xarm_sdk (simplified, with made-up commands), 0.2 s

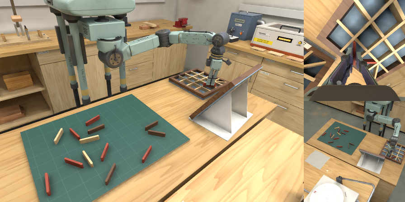R 608 439 67, 0 0 -100, -73 69 0, 7. Base. Camera 1146 -441 548, -65 53 -55, 61 79 4
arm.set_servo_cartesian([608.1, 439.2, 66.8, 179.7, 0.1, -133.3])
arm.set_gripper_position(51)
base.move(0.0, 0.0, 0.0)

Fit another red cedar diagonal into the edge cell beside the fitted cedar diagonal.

arm.set_servo_cartesian([608.8, 439.8, 62.8, 180.3, 0.5, -133.3])
arm.set_gripper_position(2)
base.move(-0.1, 0.0, 0.0)
